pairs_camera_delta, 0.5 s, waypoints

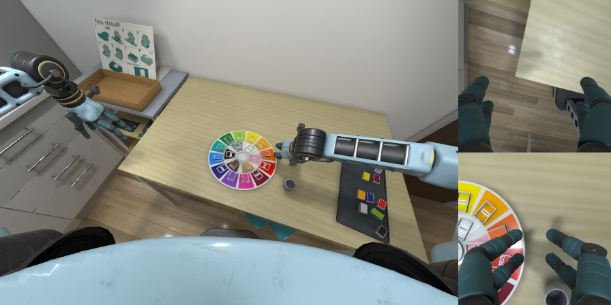R 231 7 612, 10 13 99, 96 23 -13, 29, tips 19 -23 131, 19 23 131, -19 23 131, -19 -23 131. L -423 -71 532, 0 53 85, 100 4 -3, 112, tips 19 66 131, 19 -66 131, -19 -66 131, -19 66 131. Base. Camera 611, 0 -52 -85

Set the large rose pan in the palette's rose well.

R: position x=+168 y=-2 z=+1 rotation rx=-0.2 ry=+20.6 rz=+32.8 grip=-1 thumb thumb_x=+0 thumb_y=+0 thumb_z=+0 index index_x=+0 index_y=+0 index_z=+0 middle middle_x=+0 middle_y=+0 middle_z=+0 ring ring_x=+0 ring_y=+0 ring_z=+0 | L: position x=+0 y=+0 z=+0 rotation rx=+0.0 ry=-0.1 rz=+0.0 | base forward=+0 left=+0 turn_left=+0.0
